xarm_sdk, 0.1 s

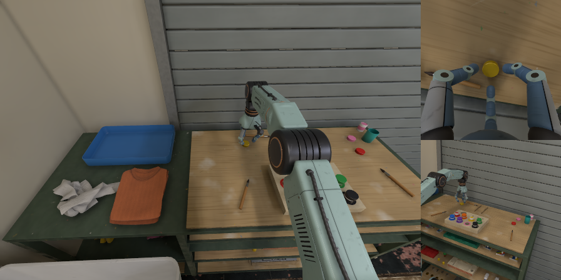R 664 3 54, 0 0 -100, 26 96 0, 50, tips 0 -33 147, 28 16 146, -28 16 146. Base. Camera 62 206 622, 73 -3 -69, -5 -100 0
arm.set_servo_cartesian([663.5, 3.2, 54.0, 179.9, 0.1, 164.7])
arm.set_gripper_position(296)
arm.move_thumb(0.0, -33.1, 146.6)
arm.move_index(28.2, 16.2, 146.4)
arm.move_middle(-28.3, 16.2, 146.2)
base.move(0.0, 0.0, 0.0)

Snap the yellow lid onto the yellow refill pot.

arm.set_servo_cartesian([665.5, 3.1, 41.0, 179.9, 0.1, 164.7])
arm.set_gripper_position(264)
arm.move_thumb(0.0, -28.1, 146.5)
arm.move_index(24.2, 14.2, 146.4)
arm.move_middle(-24.3, 14.2, 146.2)
base.move(-0.2, 0.2, 0.0)
